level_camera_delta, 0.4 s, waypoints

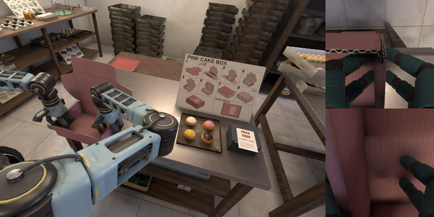R -203 581 485, -2 100 1, -96 -2 29, 55, tips 19 -36 131, 19 35 131, -19 37 131, -19 -36 131. L -416 567 493, 0 100 0, -96 0 28, 8, tips 18 13 129, 19 -12 129, -19 -12 129, -19 12 129. Base. Camera 1447, 5 66 75, 100 -8 0

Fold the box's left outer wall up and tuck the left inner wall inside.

R501506498499500498498t500501501i500498501m500496500r500501500 L500501501500500500516t500507502i500492502m500492502r500508502 B500500500
